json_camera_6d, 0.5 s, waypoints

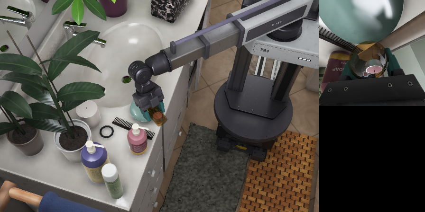R -21 23 1404, 25 75 61, 80 -51 30, 53. Base. Camera 1257, -2 -54 -84
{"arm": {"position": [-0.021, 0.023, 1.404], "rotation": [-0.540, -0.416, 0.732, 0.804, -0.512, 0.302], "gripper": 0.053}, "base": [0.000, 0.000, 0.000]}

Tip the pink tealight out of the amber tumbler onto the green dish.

{"arm": {"position": [-0.024, 0.003, 1.381], "rotation": [-0.435, -0.161, 0.886, 0.804, -0.512, 0.302], "gripper": 0.043}, "base": [0.000, 0.000, 0.000]}
